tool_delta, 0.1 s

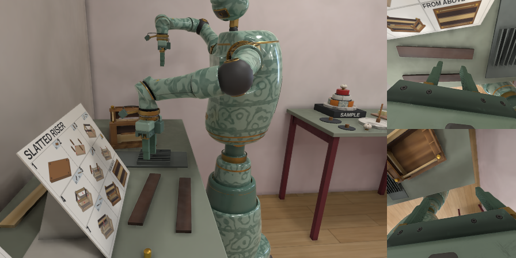R -170 113 1532, 0 100 1, -8 -1 100, 110. L -134 355 822, 0 100 0, 24 0 97, 42. Base. Camera 485, 1 31 95, 100 -4 0

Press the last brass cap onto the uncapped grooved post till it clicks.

R500500500500500500500 L479447508500500505500 B500500500
